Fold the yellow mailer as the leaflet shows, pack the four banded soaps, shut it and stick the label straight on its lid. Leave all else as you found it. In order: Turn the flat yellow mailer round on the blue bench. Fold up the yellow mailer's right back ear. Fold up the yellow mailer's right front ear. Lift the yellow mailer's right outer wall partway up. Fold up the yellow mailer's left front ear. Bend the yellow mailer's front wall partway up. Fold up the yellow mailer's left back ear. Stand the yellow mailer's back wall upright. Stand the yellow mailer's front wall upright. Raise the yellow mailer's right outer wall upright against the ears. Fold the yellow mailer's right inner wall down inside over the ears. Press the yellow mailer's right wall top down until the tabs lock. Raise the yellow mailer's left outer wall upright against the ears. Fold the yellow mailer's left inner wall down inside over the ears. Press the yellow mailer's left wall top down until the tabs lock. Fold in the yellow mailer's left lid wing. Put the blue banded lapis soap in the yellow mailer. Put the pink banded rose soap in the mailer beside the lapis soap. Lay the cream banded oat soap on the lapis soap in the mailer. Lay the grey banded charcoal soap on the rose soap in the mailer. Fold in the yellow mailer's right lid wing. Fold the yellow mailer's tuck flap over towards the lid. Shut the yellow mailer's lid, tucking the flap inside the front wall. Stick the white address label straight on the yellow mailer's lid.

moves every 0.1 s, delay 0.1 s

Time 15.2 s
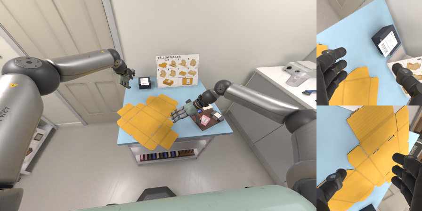C547 R533645355443582499428449453078t500451645i523547646m500547646r477547646e621574299 L452616421502580560551447568079t500549645i523453647m500453647r477453647e422541310 E494547

R465496501502486491500e460477539
R472494503503487489500e459474535
R479493505504488488500e461472528
R485491507504490487500e460469526
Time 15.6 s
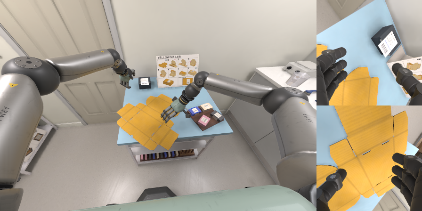C547 R521643357458590492432463437078t500451645i523547646m500547646r477547646e605562314 L452616421502580560551447568079t500549645i523453647m500453647r477453647e422541310 E494547

R491489510505491487500e462467520
R496488512506492486500e462466516
R500487514507493486500e464467512
R503485515507494487500e467469508
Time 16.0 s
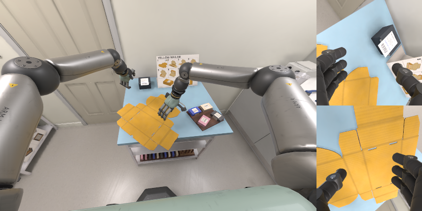C547 R519640362476597495434480428078t500451645i523547646m500547646r477547646e594551319 L452616421502580560551447568079t500549645i523453647m500453647r477453647e422541310 E494547

R505482515507495487500e470471505
R507481516507496488500e471473503
R508481516507497488500e472475501
R508481515507498489500e475477499
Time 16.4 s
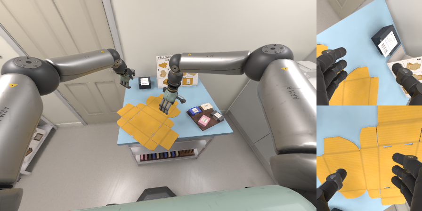C547 R522631371496600505438502422078t500451645i523547646m500547646r477547646e579535321 L452616421502580560551447568079t500549645i523453647m500453647r477453647e423541310 E494547

R508481513506499491500e478479498
R508482512505499492500e481484498
R507484510505499493500e484488498
R506487507504499495500e487492499
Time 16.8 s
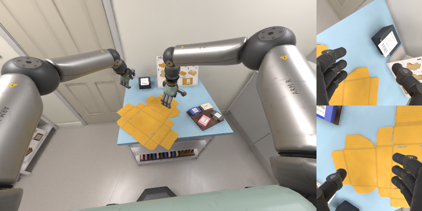C547 R526624377508599513441516421078t500451645i523547646m500547646r477547646e572527320 L452616421502580560551447568079t500549645i523453647m500453647r477453647e423541310 E494547

R504490505503500496500e489494499
R503493503502500497500e490497500
Re494499500
hold
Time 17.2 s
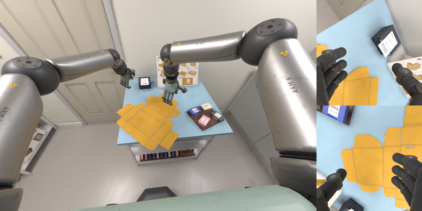C547 R527621379513598516442521421078t500451645i523547646m500547646r477547646e570524320 L452616421502580560551447568079t500549645i523453647m500453647r477453647e423541310 E494547

hold
hold
hold
R501500498
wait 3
R501501498 L500500498
R501505498e498509501 L500505498e503509501
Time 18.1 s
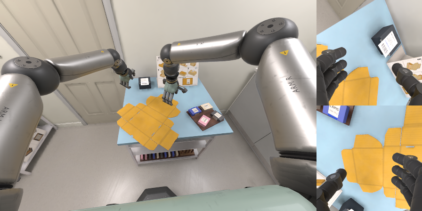C547 R527621379512598516442521421078t500451645i523547646m500547646r477547646e570524319 L452616421502580560551447568079t500549645i523453647m500453647r477453647e423541310 E494547

R500512499e497515501 L500512498e504516501
R500518499e497521501 L500518498e504521502
R500522499e497524502 L500522499e504524502
R501523499e497524502 L500523499e504525502
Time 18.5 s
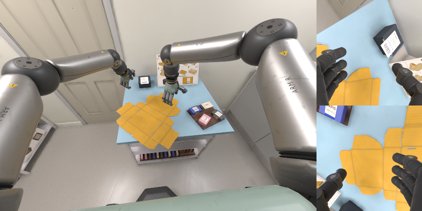C547 R527622379512598516442521421078t500451645i523547646m500547646r477547646e570525320 L452617421502580560551447568079t500549645i523453647m500453647r477453647e422541310 E494547

R500518499e497521501 L500518499e504522501
R500516498e497520500 L500517498e504521501
R500519498e497522501 L500519497e504523501
R500519499e497523501 L500519498e504523501
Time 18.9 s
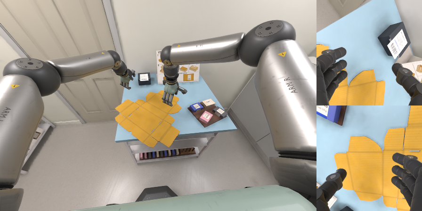C547 R527623378512598516442520421078t500451645i523547646m500547646r477547646e570525320 L452618421502580560551447568079t500549645i523453647m500453647r477453647e423542310 E494547

R500518499e497521501 L500518499e504522501
R501517499e498520501 L501517499e504522501
R501517499e498520501 L500516498e503521501
R500517498e497520501 L500516498e503520501
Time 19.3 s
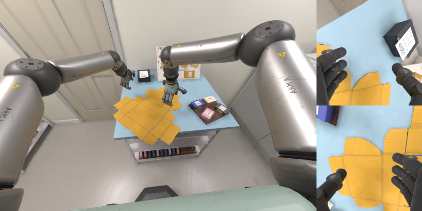C547 R527623379512598516442521421078t500451645i523547646m500547646r477547646e570526320 L453618421502580560551447568079t500549645i523453647m500453647r477453647e423543310 E494547

R500516498e497520501 L500516498e504520501
R500515499e497519500 L500516499e504520501
R500517499e497520500 L500517499e504522501
R500516499e498520500 L500515499e503521501
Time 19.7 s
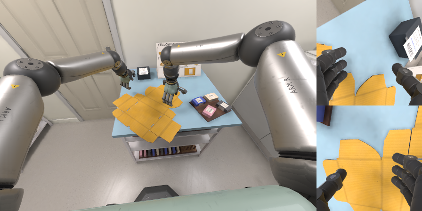C547 R527623379512598516442521421078t500451645i523547646m500547646r477547646e570526320 L452618422502580560551447568079t500549645i523453647m500453647r477453647e423543310 E494547

R501510499e498516500 L500510498e503517501
R501503499e498509500 L500503498e504509500
hold
hold
